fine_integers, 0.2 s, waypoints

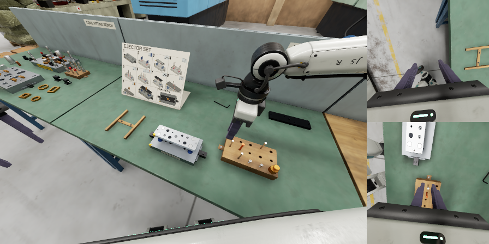R 394 -217 125, 1 1 -100, 86 -50 1, 23. L 376 441 171, 0 0 -100, 87 -50 0, 72. Base. Head -7 49. Camera 147 -9 495, 65 -8 -75, -12 -99 0
39426,-21676,12542,27232,15652,216,2318,37627,44088,17125,27180,15710,34,7194,0,0,0,-1191,8513

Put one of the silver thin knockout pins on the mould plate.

38690,-23791,10396,27255,15563,49,2318,37655,44096,17096,27321,15536,48,7194,-22,6,-1,-1090,8484
